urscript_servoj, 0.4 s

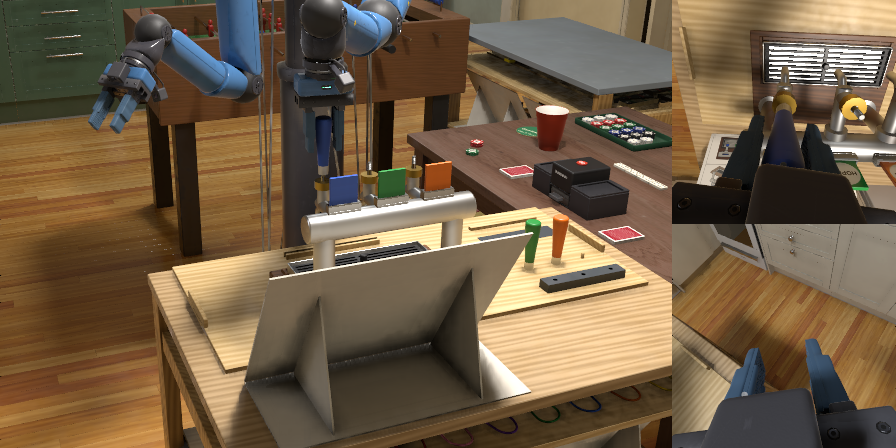R joints 44 -12 139 7 -78 -7, 392 -478 292, 63 -44 -64, -58 -82 0, 42. L joints -29 57 53 0 -110 -147, 636 -89 316, 0 0 -100, -7 100 0, 38. Torso joints 789. Base. Camera 2126 -322 838, -90 15 -41, 17 99 1
servoj([0.7647, -0.2045, 2.4319, 0.1196, -1.3574, -0.1192]) # right
rq_move(142) # right
servoj([-0.5013, 0.9903, 0.9299, -0.0008, -1.9226, -2.5696]) # left
rq_move(151) # left
set_torso([0.789])
set_base([0.000, 0.000, 0.0000])

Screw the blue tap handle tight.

servoj([-0.5034, 0.9810, 0.9422, -0.0029, -1.9212, -1.7602]) # left
set_base([0.000, 0.000, 0.0001])
